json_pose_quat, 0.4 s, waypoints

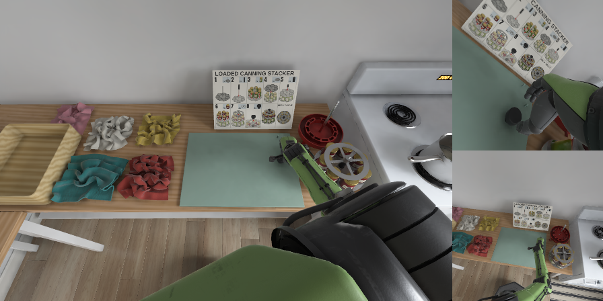R 458 -481 88, 2 -17 -99, 87 -47 10, 53, tips 15 12 124, 24 81 125, 6 81 125, -10 40 66. Base. Head -25 57. Camera 113 -30 886, 49 -23 -84, -42 -91 0
{"arm": {"position": [0.458, -0.481, 0.088], "rotation": [0.080, 0.858, 0.507, -0.033], "gripper": 0.053, "thumb": [0.015, 0.012, 0.124], "index": [0.024, 0.081, 0.125], "middle": [0.006, 0.081, 0.125], "ring": [-0.010, 0.040, 0.066]}, "base": [0.000, 0.000, 0.000], "head": [-0.437, 0.996]}

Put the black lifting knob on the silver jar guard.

{"arm": {"position": [0.458, -0.482, 0.041], "rotation": [0.081, 0.846, 0.527, -0.031], "ring": [-0.010, 0.040, 0.065]}}
